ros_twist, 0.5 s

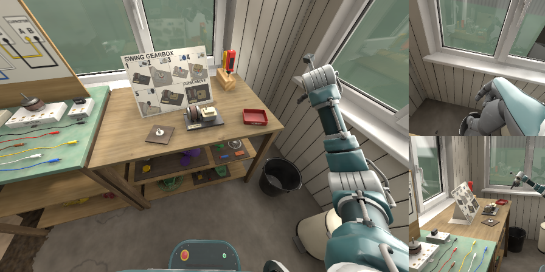R 658 -448 893, 47 0 -88, 11 -99 6, 22, tips 15 21 124, 15 73 125, 7 44 74, -10 41 66, -22 39 59. Base. Camera 131 -3 1269, 65 1 -76, 1 -100 0

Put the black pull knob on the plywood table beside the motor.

twist: {linear: {x: -0.004, y: -0.060, z: 0.000}, angular: {x: 0.06, y: -0.05, z: -0.23}}
gripper: {position: 0.022}
thumb: {thumb_x: 0.000, thumb_y: 0.000, thumb_z: 0.000}
index: {index_x: 0.000, index_y: 0.000, index_z: 0.000}
middle: {middle_x: 0.000, middle_y: 0.000, middle_z: 0.000}
ring: {ring_x: 0.000, ring_y: 0.000, ring_z: 0.000}
little: {little_x: 0.000, little_y: 0.000, little_z: 0.000}
cmd_vel: {linear: {x: 0.000, y: 0.000}, angular: {z: 0.000}}
